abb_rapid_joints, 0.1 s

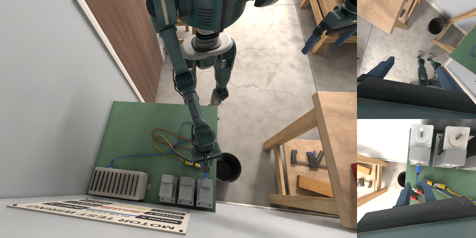R joints 42 -7 4 66 -8 -89 0, 630 -191 95, 32 0 -95, -1 -100 0, 30. L joints -24 126 38 115 123 -84 43, 374 283 371, 0 0 -100, 0 -100 0, 110. Torso joints 508. Base. Camera 718 -259 838, -41 0 -91, 22 97 -10
T_ROB_R: MoveAbsJ [42.3,-7.4,4.1,66.0,-8.4,-89.2,-0.2], vmax, fine, tool0;
T_ROB_R: g_MoveTo 29.6;
T_ROB_L: MoveAbsJ [-24.2,125.7,38.1,115.4,122.7,-83.8,42.7], vmax, fine, tool0;
T_ROB_L: g_MoveTo 110.0;
Set_torso [507.7];
Set_base [0.0,0.0,0.0];

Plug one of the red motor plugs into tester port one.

T_ROB_R: MoveAbsJ [37.2,-4.4,2.5,74.2,1.9,-93.4,-20.3], vmax, fine, tool0;
Set_base [0.2,0.0,0.0];
